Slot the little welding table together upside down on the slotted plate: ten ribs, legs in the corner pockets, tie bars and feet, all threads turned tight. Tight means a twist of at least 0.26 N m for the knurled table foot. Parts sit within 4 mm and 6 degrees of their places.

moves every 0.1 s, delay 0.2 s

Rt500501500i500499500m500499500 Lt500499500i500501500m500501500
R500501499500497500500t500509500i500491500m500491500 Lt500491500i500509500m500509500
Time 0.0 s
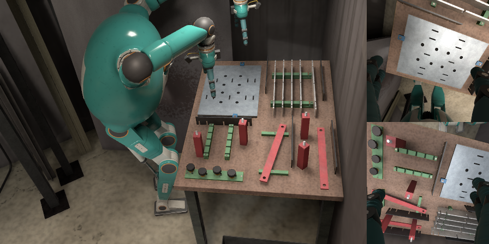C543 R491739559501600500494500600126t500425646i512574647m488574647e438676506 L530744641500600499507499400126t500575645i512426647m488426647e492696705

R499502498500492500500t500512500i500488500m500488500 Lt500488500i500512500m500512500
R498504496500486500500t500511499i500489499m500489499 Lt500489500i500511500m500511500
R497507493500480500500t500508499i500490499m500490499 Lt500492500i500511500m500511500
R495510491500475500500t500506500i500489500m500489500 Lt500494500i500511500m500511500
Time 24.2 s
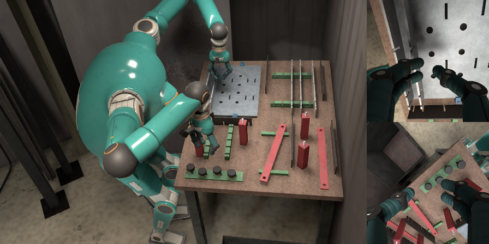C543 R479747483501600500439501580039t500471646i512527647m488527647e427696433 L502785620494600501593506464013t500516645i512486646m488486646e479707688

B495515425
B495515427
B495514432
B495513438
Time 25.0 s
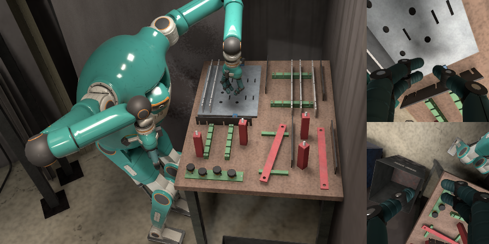C543 R437747475501600499476501597039t500471646i512527647m488527647e369697450 L513784592495600503572505431013t500516645i512486646m488486646e520707663

hold
hold
hold
hold
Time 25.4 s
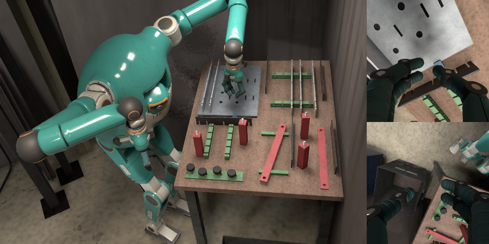C543 R433747475501600499480501598039t500471646i512527647m488527647e361697455 L513785588496600503568505427013t500516645i512486646m488486646e525707658

hold
L508499503
L518498506
L529497509
L537496512
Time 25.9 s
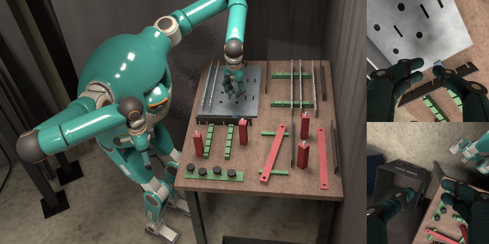C543 R433747475501600499480501598039t500471646i512527647m488527647e361696455 L515784588496600503568505427013t500516645i512486646m488486646e524707659

L543496514500499500500
L546496515501497500500
L547497515501494500500
L547497515500492500500
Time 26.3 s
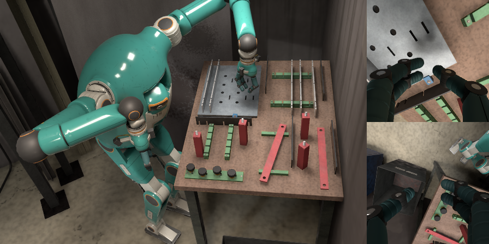C543 R433747475501600499480501598039t500471646i512527647m488527647e361696455 L530783593495600503569505428013t500516645i512486646m488486646e522707663

L547498515500489500500
L547499515501487500500
L547500515501485500500e507502488
L548501515501483500500
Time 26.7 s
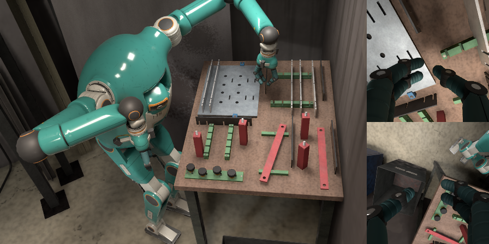C543 R433747475501600499480501598039t500471646i512527647m488527647e361696455 L551781599494600502577506437013t500516645i512486646m488486646e522708663

L548503515501482500500
L546507515501482500500
L541510513501483500500
L535513511501484500500
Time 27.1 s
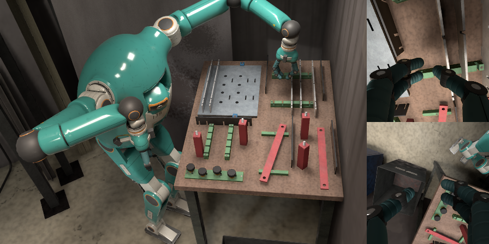C543 R433747475501600499480501598039t500471646i512527647m488527647e361696455 L572782605492600502590508458013t500516645i512486646m488486646e526710656

L523515508500489500500
L512515504500494500500
L505508501
hold
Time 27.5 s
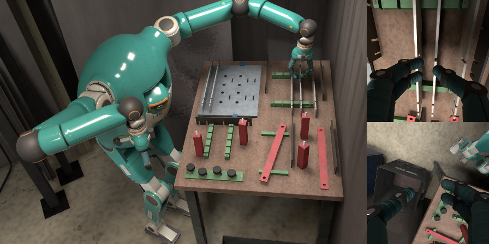C543 R433747475501600499480501598039t500471646i512527647m488527647e361696455 L587787609490600501597510479013t500516645i512486646m488486646e530716647

L500500500
hold
hold
L501503500
L503505500500500499500
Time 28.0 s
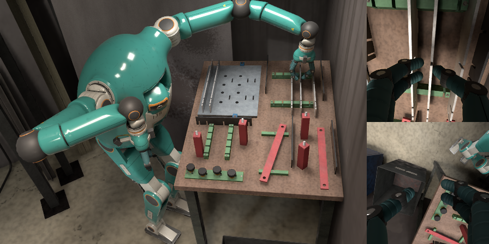C543 R433747475501600499480501598039t500471646i512527647m488527647e361696455 L588789609491600501598509481013t500516645i512486646m488486646e530718646

L503506499
L502506499
L501509500
L501512500
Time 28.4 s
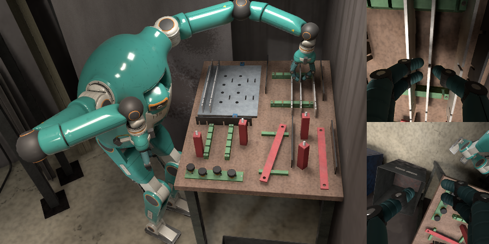C543 R433747475501600499480501598039t500471646i512527647m488527647e361696455 L589791609491600501598509481013t500516645i512486646m488486646e531719645

L500512500
L500509500
L500504500
hold
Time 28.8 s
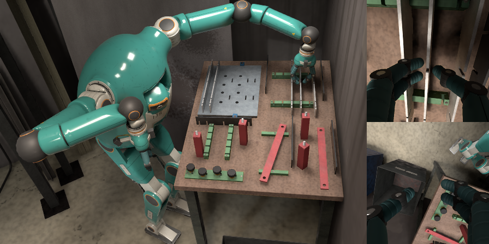C543 R433747475501600499480501598039t500471646i512527647m488527647e361696455 L590795609491600501598509481013t500516645i512486646m488486646e531721644

L500500500t500496500i500504500m500504500
Lt500495500m500505500
Lt500495500i500505500
Lt500495500i500505500m500505500
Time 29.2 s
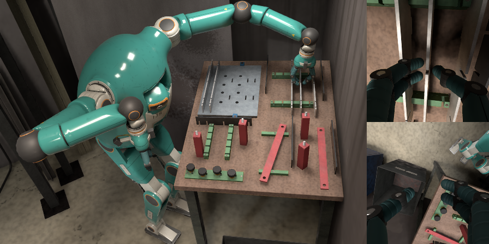C543 R433747475501600499480501598039t500471646i512527647m488527647e361696455 L590797609491600501598508481013t500516645i512486646m488486646e531722644

Lt500495500i500505500m500505500
Lt500499500i500500499m500502500
Lt500488494i500509496m500509496
Lt500476485i500519490m500518490
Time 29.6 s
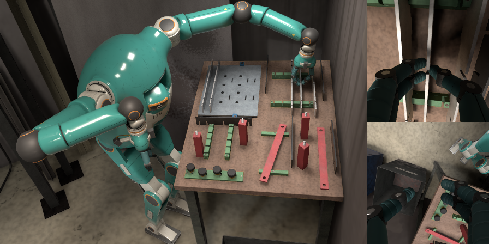C543 R433747475501600499480501598039t500471646i512527647m488527647e361696455 L590797609491600501598508481002t500510646i512491647m488491647e531722644

Lt500468478i500526486m500525485
L500496500t500470479
L500491500
L501483500
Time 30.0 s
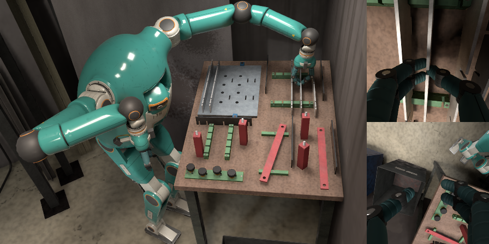C543 R433747475501600499480501598039t500471646i512527647m488527647e361696455 L590797609491600501598509481000t500507645i512492646m488492646e531722644

L501478499
L500482499
hold
hold
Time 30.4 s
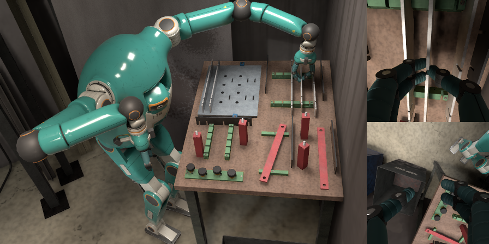C543 R433747475501600499480501598039t500471646i512527647m488527647e361696455 L590791609492600501598508480000t500507644i512492646m488493646e531719644

hold
L499488500
L496478500
L488470502501500500500
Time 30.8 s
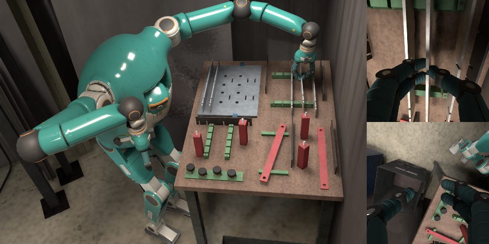C543 R433747475501600499480501598039t500471646i512527647m488527647e361696455 L590790609491600501598509481000t500507644i512492646m488493646e531719645

L477470504
L464474506501501500500
L454482508e481479537
L450491509501501501500t500471480i500526485
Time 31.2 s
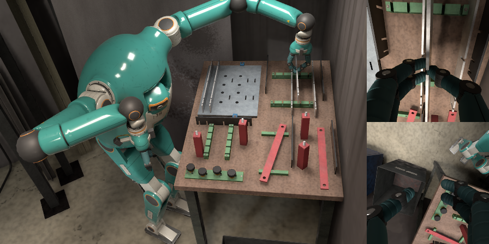C543 R433747475501600499480501598039t500471646i512527647m488527647e361696455 L583778610492600502598509481000t500507644i512492646m488493646e528712651

L448498509
L448505508
L449509508501501501500
L450513508
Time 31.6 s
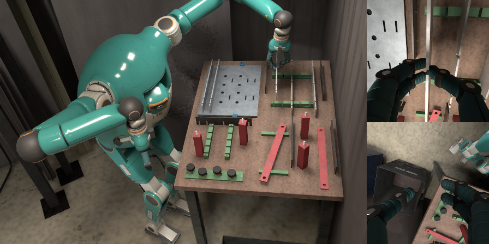C543 R433747475501600499480501598039t500471646i512527647m488527647e361696455 L561776615491600503597509479000t500507644i512492646m488493646e519705667

L452516508501501501500
L458520508
L465522506500501501500
L477520504
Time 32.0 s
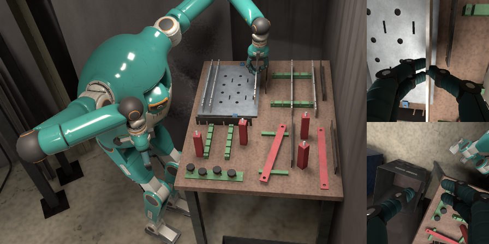C543 R433747475501600499480501598039t500471646i512527647m488527647e361696455 L542782619491599505597510478000t500507644i512492646m488493646e511704678

L488516502501500501500
L496508501
hold
hold
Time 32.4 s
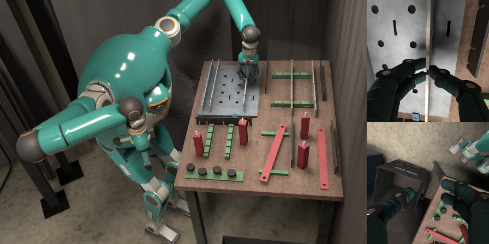C543 R433747475501600499480501598039t500471646i512527647m488527647e361696455 L531791621490599506597511478000t500507644i512492646m488493646e509704681

L500499499
L500501499498501501500
L499503500497501501500
L499503501497500501500
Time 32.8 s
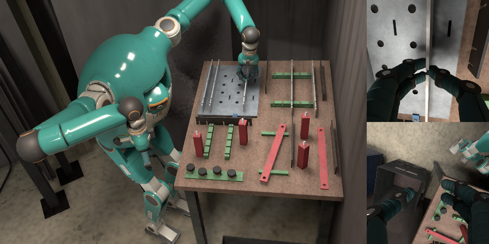C543 R433747475501600499480501598039t500471646i512527647m488527647e361696455 L531793621490599506597511478000t500507644i512492646m488493646e509705680

L500503500
L500504500
L499504500
L499504500t500471481
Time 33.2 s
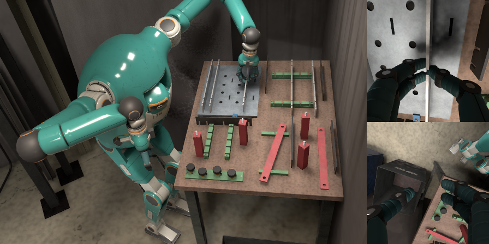C543 R433747475501600499480501598039t500471646i512527647m488527647e361696455 L531795621489599502597512477000t500507644i512492646m488493646e509705681

L500503499
hold
hold
L500502500t500482490i500517492m500515493
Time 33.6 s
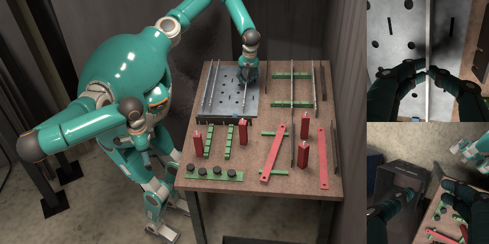C543 R433747475501600499480501598039t500471646i512527647m488527647e361696455 L531797621489599503597512477000t500507644i512492646m488493646e509706681

L500503500t500497499i500503499m500503499
L500502500t500501500i500499500m500499500
Lt500502500i500498500m500498500
L500501500t500503500i500497500m500497500
L499498500t500504500i500497500m500497500
L500489500i500497500m500497500
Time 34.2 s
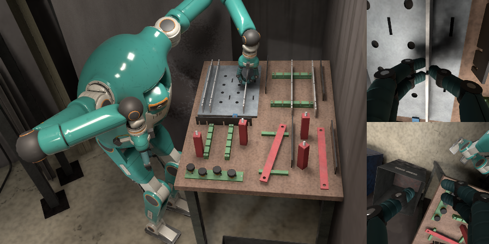C543 R433747475501600499480501598039t500471646i512527647m488527647e361696455 L531797621489599503597512477002t500509645i512490647m488491646e509706680

L502480500
L511475498500500499500t500502500m500498500
L522474496499499498500t500502501i500499500
L535478494499499497500
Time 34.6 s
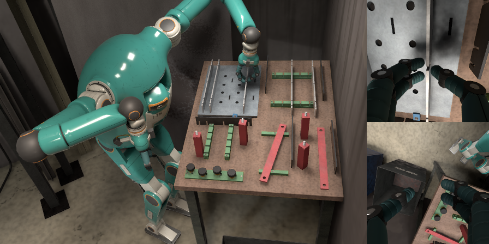C543 R433747475501600499480501598039t500471646i512527647m488527647e361696455 L531792621489599502597512477009t500513645i512487647m488487646e508705681

L545483492500499497500m500499500e515499484
L551488490500499497500t500501500
L552492490499499497500
L551496491499499497500
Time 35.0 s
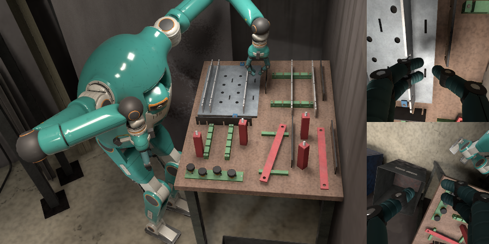C543 R433747475501600499480501598039t500471646i512527647m488527647e361696455 L545783618492600501597508478012t500515646i512486647m488486646e511704678

L551498491500499496500
L552500490500499496500
L552503490499499497500
L552506491499499497500
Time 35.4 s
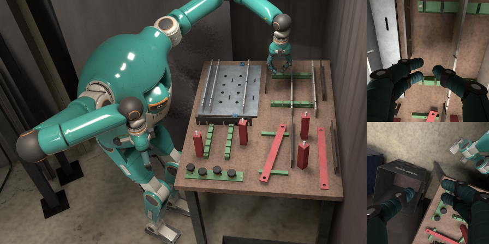C543 R433747475501600499480501598039t500471646i512527647m488527647e361696455 L568780613496600500598503479013t500516645i512486647m488486646e520707667

L551509491500499496500
L546514492500499496500
L539518493500499496500
L527519496500499496500
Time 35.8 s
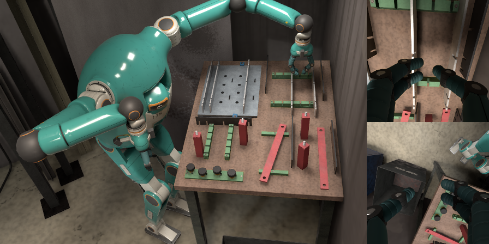C543 R433747475501600499480501598039t500471646i512527647m488527647e361696455 L588782609500600499598500481013t500516645i512486647m488486646e529714650

L514516498
L506510500
hold
L501500500500500499500
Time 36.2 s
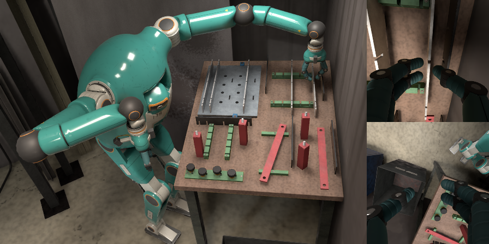C543 R433747475501600499480501598039t500471646i512527647m488527647e361696455 L603789605504600498598496482013t500516645i512486647m488486646e532721636

L500500500
hold
hold
L500504501
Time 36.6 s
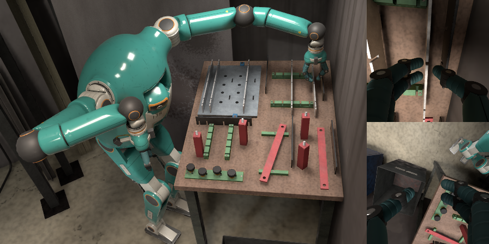C543 R433747475501600499480501598039t500471646i512527647m488527647e361696455 L603790605505600498598495482013t500516645i512486647m488486646e532722636

L500509501
L500512500499500500500
L500512500
L500511501
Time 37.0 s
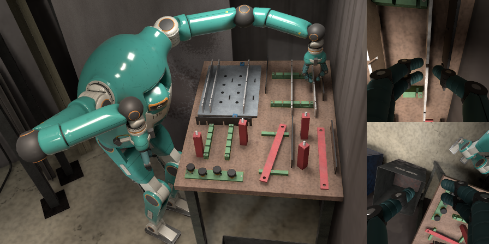C543 R433747475501600499480501598039t500471646i512527647m488527647e361696455 L603792606505600498598495482013t500516645i512486647m488486646e532723636

L500508500
L500505500
hold
hold
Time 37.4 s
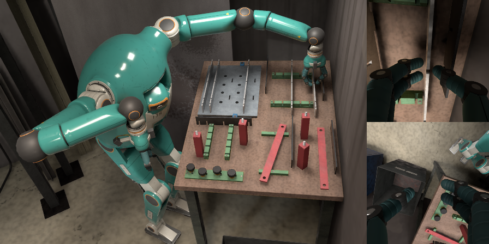C543 R433747475501600499480501598039t500471646i512527647m488527647e361696455 L603796606505600497598494482013t500516645i512486647m488486646e532725636

Lt500496500i500504500m500504500
Lt500495500i500505500
Lt500495500i500505500m500504500
Lt500495500i500505500m500505500
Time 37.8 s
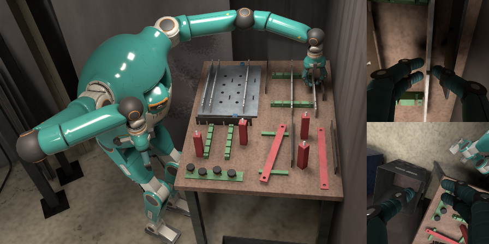C543 R433747475501600499480501598039t500471646i512527647m488527647e361696455 L603797606505600497598494482009t500514645i512487647m488487646e532726636

Lt500495500i500505500
Lt500501500i500501500m500505500
Lt500493497i500506497m500505498
Lt500480489i500515492m500514493
Lt500469480i500523487m500521487
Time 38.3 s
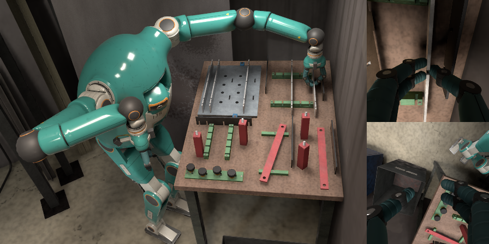C543 R433747475501600499480501598039t500471646i512527647m488527647e361696455 L603797606505600497598494482002t500510646i512491648m488491647e532725636

Lt500468478i500525486m500523486
L500499500t500469479m500524486
L500495500
L501490500t500470480
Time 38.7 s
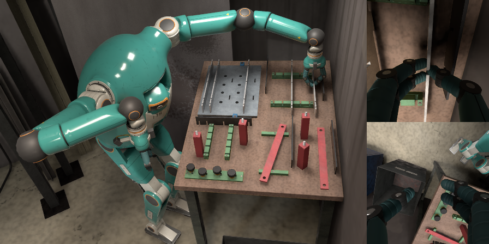C543 R433747475501600499480501598039t500471646i512527647m488527647e361696455 L603798606505600497598495482000t500508645i512493646m488493646e532726636

L501482499
L500479499
L499483500
hold
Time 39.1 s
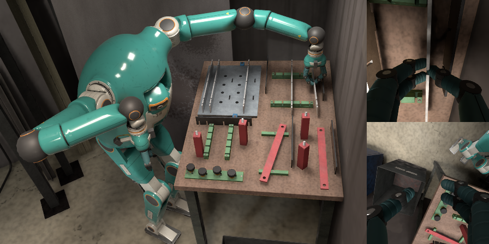C543 R433747475501600499480501598039t500471646i512527647m488527647e361696455 L603794606505600497598495482000t500508645i512493646m488493646e532724636

L500497500
hold
L499496499
L495488500
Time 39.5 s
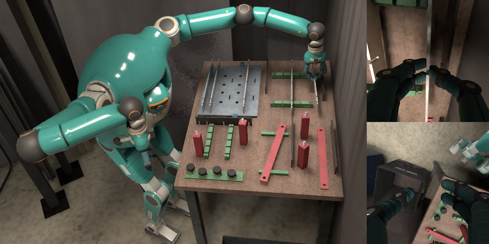C543 R433747475501600499480501598039t500471646i512527647m488527647e361696455 L603791606505600497598494482000t500508645i512493646m488493646e532722637

L489479502500500501500e497483514
L476474505500500502500e492476529
L462475507501501502500e486474541
L452478509501501502500e482476545
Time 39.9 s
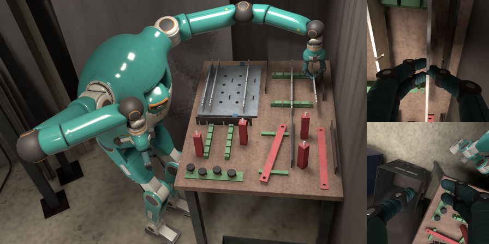C543 R433747475501600499480501598039t500471646i512527647m488527647e361696455 L601787606504600498598495482000t500508644i512493646m488493646e532719640

L448480509500500502500e479478543
L446486509500500503500
L446488509500501503500i500526485
L445491509500501503500
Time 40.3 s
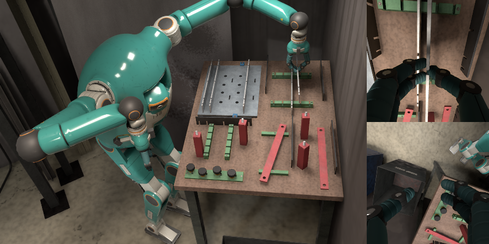C543 R433747475501600499480501598039t500471646i512527647m488527647e361696455 L582778610502600499598498481000t500508644i512492646m488493646e525708659

L445494510500501503500
L445496510500500503500
L445498509500500503500
L445501509500501503500
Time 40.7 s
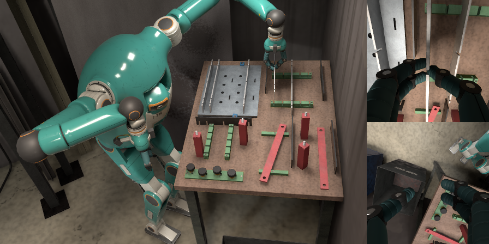C543 R433747475501600499480501598039t500471646i512527647m488527647e361696455 L558775615499600499598501480000t500508644i512492646m488493646e514703674

L445504509500501503500
L446509510500501504500
L448515509
L457522508501500503500
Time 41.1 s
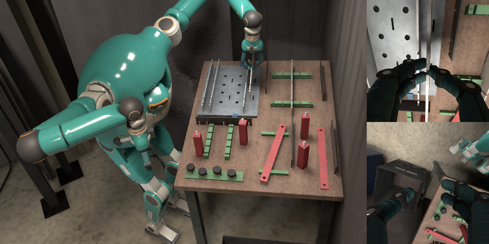C543 R433747475501600499480501598039t500471646i512527647m488527647e361696455 L534776620495600500598505479000t500508644i512492646m488493646e503700685

L466527506501500503500
L480527503
L492521501500501501500
L498510500
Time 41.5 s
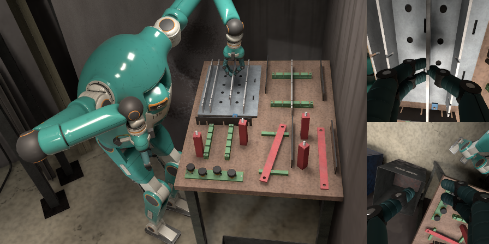C543 R433747475501600499480501598039t500471646i512527647m488527647e361696455 L515786624491600501597509479000t500508644i512492646m488493646e497700689

hold
hold
L500498500
hold
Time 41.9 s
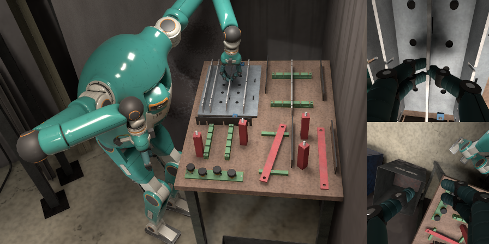C543 R433747475501600499480501598039t500471646i512527647m488527647e361696455 L512792624490600501597510478000t500508644i512493646m488493646e499701688

L500499501
L500501501500500499500
L500503501500501497500
L500504501501501497500
